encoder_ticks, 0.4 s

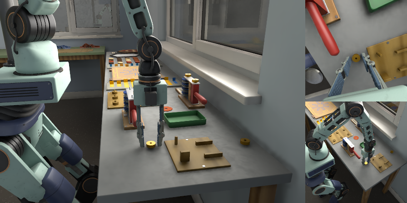R joints 36 38 12 126 -25 18 -88, 371 -166 20, 0 0 -100, 100 -9 0, 41. Torso joints 336. Base. Camera 268 -857 384, 15 93 -33, 99 -16 -1
2459,2483,2180,3482,1767,2248,1042,41,336,0,0,2048

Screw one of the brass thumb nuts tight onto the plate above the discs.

2459,2482,2179,3485,1766,2243,1042,23,336,0,0,2048
